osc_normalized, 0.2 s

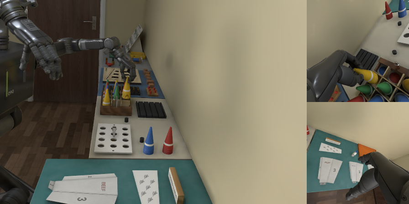R 400 -320 435, 0 0 -100, 99 -15 0, 96, tips 15 -12 123, 21 106 124, 4 106 125, -13 107 122, -28 104 102. L 456 469 176, 6 -1 -100, -98 18 -6, 11, tips 15 -33 125, 24 -59 126, 6 -59 125, -10 -43 56, -22 -42 51. Base. Camera 819 -1018 680, -12 92 -38, 98 17 10

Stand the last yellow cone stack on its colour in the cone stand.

[0.000, 0.000, 0.000, 0.000, 0.000, 0.000, -1.00, 0.000, 0.000, 0.000, 0.000, 0.000, 0.000, 0.000, 0.000, 0.000, 0.000, 0.000, 0.000, 0.000, 0.000, 0.000, 0.001, 0.004, -0.007, 0.000, 0.000, 0.000, 1.00, 0.000, 0.000, 0.000, 0.000, 0.000, 0.000, 0.000, 0.000, 0.000, 0.000, 0.000, 0.000, 0.000, 0.000, 0.000, 0.000, 0.000, 0.000]
